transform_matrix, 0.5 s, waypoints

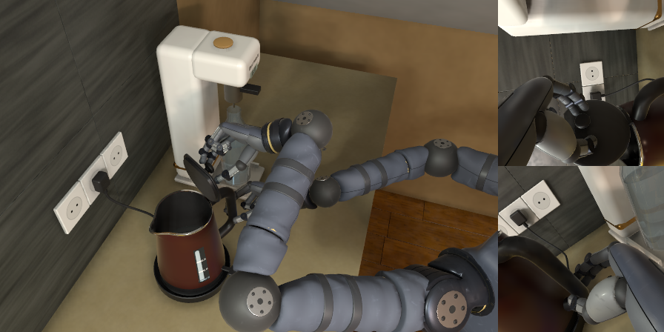R 478 419 96, -14 92 -37, 99 15 0, 17, tips 15 31 123, 24 63 125, 6 63 125, -10 43 56, -22 42 51. L 459 467 293, -2 79 -61, -99 -9 -8, 37, tips 16 -21 124, 24 -72 125, 6 -74 125, -10 -41 62, -22 -40 56. Camera -131 670 932, 63 -30 -71, -43 -90 0
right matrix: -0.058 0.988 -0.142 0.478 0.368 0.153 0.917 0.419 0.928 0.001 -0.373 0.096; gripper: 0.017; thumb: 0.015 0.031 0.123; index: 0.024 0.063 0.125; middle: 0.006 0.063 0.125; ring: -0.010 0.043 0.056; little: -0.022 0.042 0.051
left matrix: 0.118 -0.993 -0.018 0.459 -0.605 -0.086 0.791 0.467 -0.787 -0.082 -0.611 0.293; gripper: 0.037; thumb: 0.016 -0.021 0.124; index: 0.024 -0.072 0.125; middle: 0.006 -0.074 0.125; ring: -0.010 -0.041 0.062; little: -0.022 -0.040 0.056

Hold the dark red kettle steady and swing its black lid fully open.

right matrix: -0.059 0.988 -0.143 0.480 0.367 0.155 0.917 0.403 0.928 0.001 -0.372 0.103; gripper: 0.036; thumb: 0.015 0.018 0.124; index: 0.024 0.075 0.125; middle: 0.006 0.076 0.125; ring: -0.010 0.041 0.059; little: -0.021 0.040 0.053
left matrix: 0.148 -0.989 0.011 0.438 -0.733 -0.102 0.673 0.434 -0.664 -0.108 -0.740 0.343; gripper: 0.036; middle: 0.007 -0.073 0.125; ring: -0.010 -0.041 0.066; little: -0.022 -0.040 0.059
